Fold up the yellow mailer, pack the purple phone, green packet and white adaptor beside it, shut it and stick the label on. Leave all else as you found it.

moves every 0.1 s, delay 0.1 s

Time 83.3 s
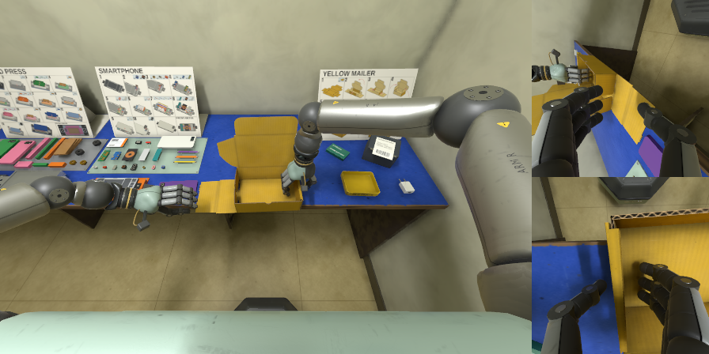C552 R531654356500600500400500496052t500467645i523539647m500537647r477536647e586552319 L438641331581556518445583488050t500534645i523466647m500467647r477467646e358565252 E500552

R491501498501500498500i500503500r500503500
R491501498501500498500m500499500
R492501498500500498500i500498500r500498500
R496501499m500497500r500497500
R499501499500500499500i500497500m500497500r500497500
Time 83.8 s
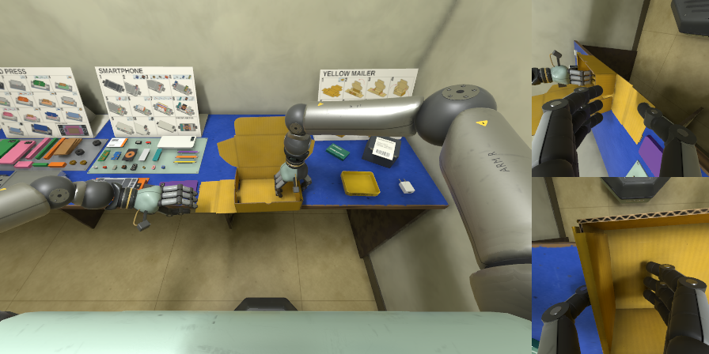C552 R527655356504600500400504496063t500461645i523544647m500541647r477541647e580553321 L439641331581556518445583488050t500534645i523466647m500467647r477467646e359565252 E500552

R502501499i500497500
R504501499i500497500
R504502499i500497500
R503504499i500497500
R502505499
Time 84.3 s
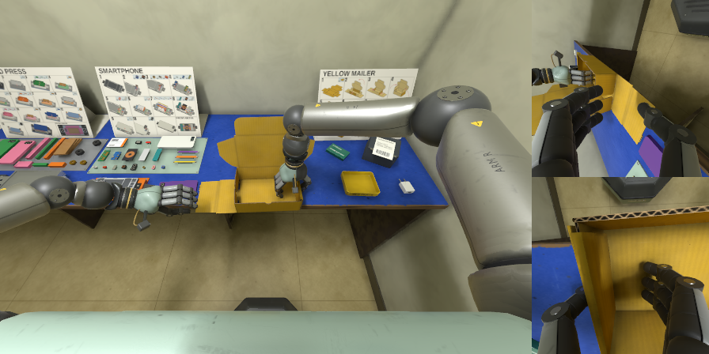C552 R527657356505600500400505496060t500461645i523540647m500539647r477539647e580553321 L439641331581556518445583488050t500534645i523466647m500467647r477467646e358565252 E500552

R501504499
R501505499
hold
R502505499
Rm500501500
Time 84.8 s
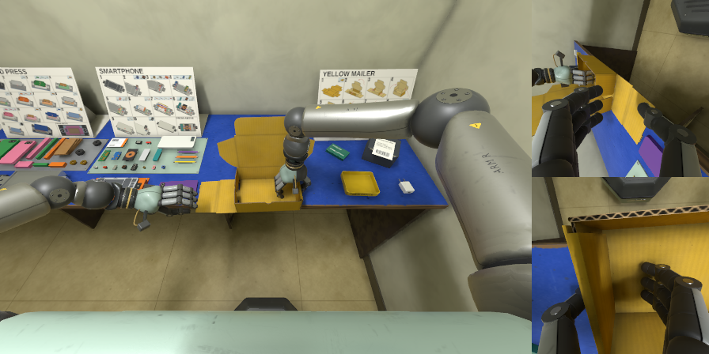C552 R527657357504600500400504496059t500461645i523538647m500537646r477538646e580554321 L439642331581556519445583488050t500534645i523466647m500467647r477467646e359565252 E500552

hold
L501499500
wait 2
L504507500499499500500
Ri500501500m500502500 L508516500498498500500
Rr500502501 L513527501498497499500e505514514
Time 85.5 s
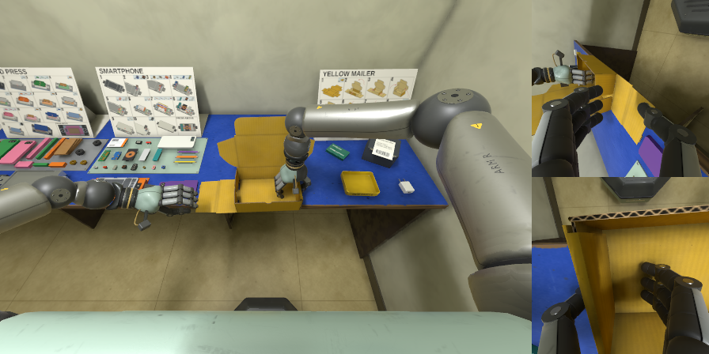C552 R527657357504600500400504495059t500461645i523538646m500537646r477537646e581554321 L439644331581556519446583487050t500534645i523466647m500467647r477467646e359567254 E500552

Rm500502501 L516533504498496499500
L512526511499496499500
L508516516499497500500
L504498518
Ri500500501 L503483516
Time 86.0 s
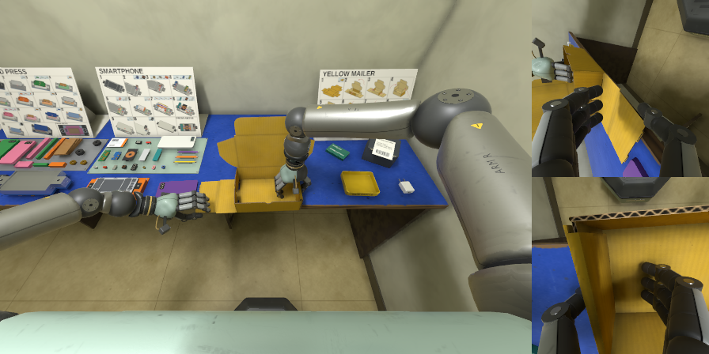C552 R527657357504600501400504495060t500461645i523538646m500538646r477538646e581554321 L445657337581555521448583481050t500535645i523467647m500467647r477467646e363574261 E500552

L505470510
L508462504
L514459502
L519460501
L526463501
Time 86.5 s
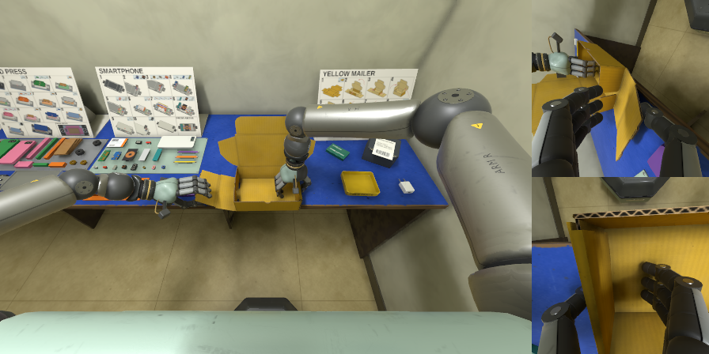C552 R527657357504600500400504496060t500461645i523539647m500538647r477538647e581554321 L450639341580555522448583481052t500536645i523466647m500466647r477467646e361569261 E500552

Rm500502500 L531468501500501499500t500498500
Rr500503500 L536474501500501497500
L539481501500500496500
Ri500499500 L541488501500500494500t500498500e509510519
L540494501501501493500t500498500
